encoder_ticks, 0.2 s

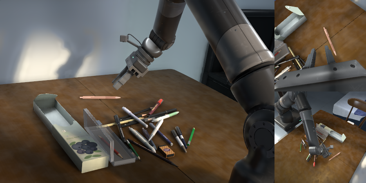R joints -3 49 -26 90 -111 -63 -122, 720 -31 830, 24 57 -79, 90 -43 -3, 32. Camera -311 610 1310, 75 -54 -38, -53 -84 12
2010,2604,1751,3069,789,1328,654,32

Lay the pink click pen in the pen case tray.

2046,2676,1768,2942,765,1268,642,32
